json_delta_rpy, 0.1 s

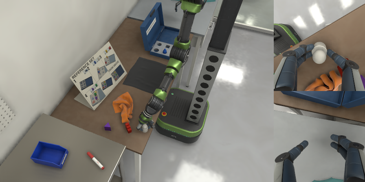R 290 -569 142, 20 14 -97, 95 23 23, 60, tips 0 -39 145, 12 38 146, -12 38 146. L 161 651 34, 0 0 -100, 58 82 0, 33, tips 0 27 145, 12 -22 146, -12 -24 146. Base. Camera -87 1353 1363, 25 -57 -78, -92 -39 -1

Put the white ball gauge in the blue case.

{"right": {"grip": 0.48}, "left": {"position": {"x": 0.0, "y": 0.1, "z": 8.1}, "rotation": {"roll": -0.1, "pitch": 0.1, "yaw": 0.1}, "grip": 0.15}}
